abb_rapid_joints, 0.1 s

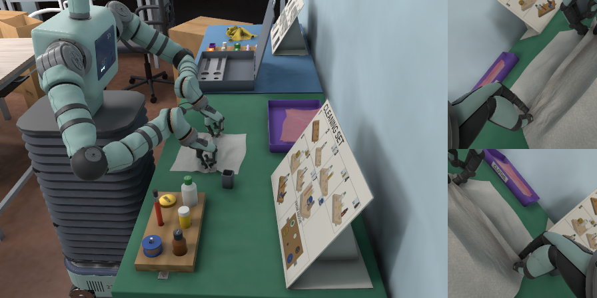R joints 31 54 -45 121 46 -85 84, 449 -205 12, 0 -1 -100, 100 7 0, 0, tips 11 33 103, 14 45 104, 5 37 57. L joints 55 24 -67 104 48 -102 107, 454 -10 12, 0 0 -100, -99 13 0, 0, tips 13 -30 104, 14 -45 104, 5 -37 58. Torso joints 232. Base. Camera 614 -1259 763, -9 83 -54, 100 8 -4
T_ROB_R: MoveAbsJ [30.7,54.0,-45.0,120.7,46.2,-85.1,84.5], vmax, fine, tool0;
T_ROB_R: g_MoveTo 0.0;
T_ROB_R: Set_thumb [11.2,32.9,103.3];
T_ROB_R: Set_index [14.2,44.9,104.2];
T_ROB_R: Set_middle [5.3,36.5,57.0];
T_ROB_L: MoveAbsJ [55.3,24.5,-67.2,103.6,48.5,-101.9,107.4], vmax, fine, tool0;
T_ROB_L: g_MoveTo 0.0;
T_ROB_L: Set_thumb [13.1,-30.3,103.7];
T_ROB_L: Set_index [14.1,-44.6,104.2];
T_ROB_L: Set_middle [5.4,-36.7,57.6];
Set_torso [232.2];
Set_base [0.0,0.0,0.0];

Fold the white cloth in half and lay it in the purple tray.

T_ROB_R: MoveAbsJ [30.7,54.1,-44.9,120.9,46.4,-85.4,84.6], vmax, fine, tool0;
T_ROB_R: Set_thumb [13.9,38.2,101.6];
T_ROB_R: Set_index [14.9,40.4,102.4];
T_ROB_R: Set_middle [5.3,36.5,55.8];
T_ROB_L: MoveAbsJ [55.3,24.5,-67.1,103.8,48.5,-102.2,107.5], vmax, fine, tool0;
T_ROB_L: Set_thumb [14.1,-36.4,101.7];
T_ROB_L: Set_index [15.0,-37.8,102.3];
T_ROB_L: Set_middle [5.4,-36.6,55.1];
